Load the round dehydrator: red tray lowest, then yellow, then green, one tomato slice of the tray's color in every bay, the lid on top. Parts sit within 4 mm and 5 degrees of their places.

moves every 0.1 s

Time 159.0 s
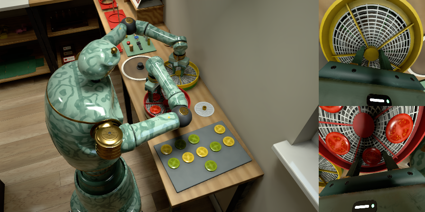C549 R493760490500600500443500418061e522719424 L527774549500600500413500548040e458700564

hold
R499499500
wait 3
R500490499 L499491499
R500480496 L498481498501501501500
R503475483e508482487 L497468492501503500500
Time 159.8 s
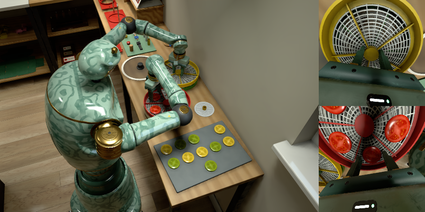C549 R494756489500600500443500418061e522715423 L527771549500600500413500549040e458698564

R505478469500499500500e513485475 L495460485500504500500
R508484456500497500500e517489462 L494454479500506500500
R510489448500497500500e517492454 L493454474500507500500
R512493444500497500500e515496448 L492460469500507500500
R511496444499497500500e512498446 L490469465500507501500
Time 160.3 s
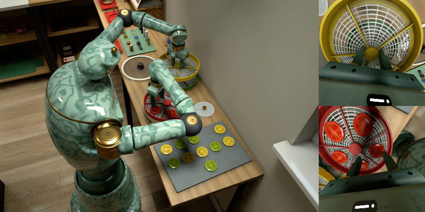C549 R498748467500600501446501416061e530710403 L524750538501600500418500558040e456686562

R511499444499496500500e508500445 L489483461500507501500
R511501444499497500500e504503443 L488494457500507500500
R511508445499497500500e499510442 L487501452500507500500
R510515447499497500500e494517443 L486502449500507500500
R509527452499496500500e489527447 L486503447500507500500
